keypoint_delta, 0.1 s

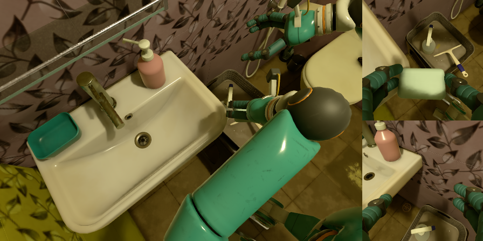R 177 409 387, -78 58 23, 28 0 96, 93, tips 0 -56 146, 12 55 147, -12 54 147. L 162 452 198, -5 90 42, 100 8 -4, 64, tips 0 41 145, 12 -37 147, -12 -43 147. Camera 1360, -3 93 36, 100 3 0

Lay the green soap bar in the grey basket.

R500500500499500496501500504t500500500i500500500m500500500 L537531515493497498523499508t500486498i500509499m500515499
